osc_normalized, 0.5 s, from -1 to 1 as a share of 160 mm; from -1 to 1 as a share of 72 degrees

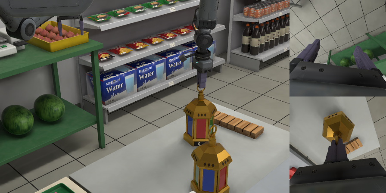R 160 -585 277, 0 0 -100, 96 30 0, 5. L 534 -2 427, 0 0 -100, 0 100 0, 94. Base. Camera -1435 -239 998, 90 -5 -43, -7 -100 -3

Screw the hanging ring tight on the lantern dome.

[0.000, 0.000, 0.000, 0.000, 0.000, -0.005, 0.04, 0.000, 0.000, 0.000, 0.000, 0.000, 0.000, -1.00, 0.000, 0.000, 0.000]
